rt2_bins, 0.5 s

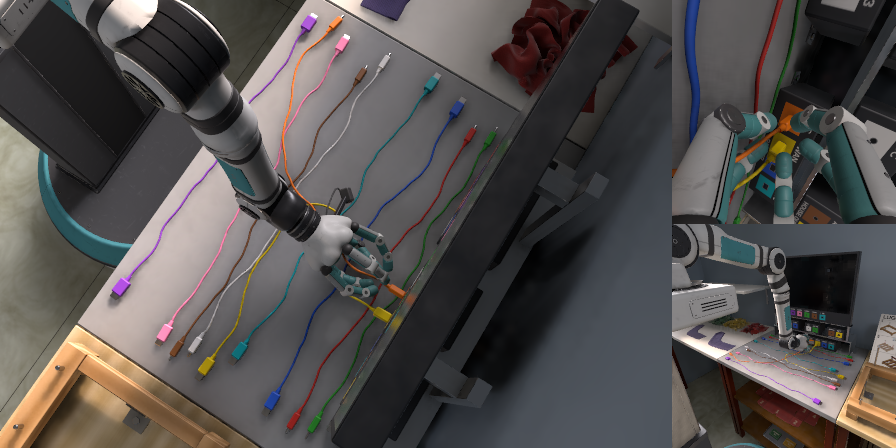R 717 -47 46, 91 -1 -43, 34 -59 73, 33, tips 0 -25 147, 23 -8 146, 14 20 147, -14 19 147, -24 -8 146. Base. Camera 748 -245 1274, -11 19 -98, 85 53 1

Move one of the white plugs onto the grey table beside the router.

0 88 112 167 129 176 99 200 128 128 128 128 128 128 128 128 128 128 128 128 128 128 128 128 128 128
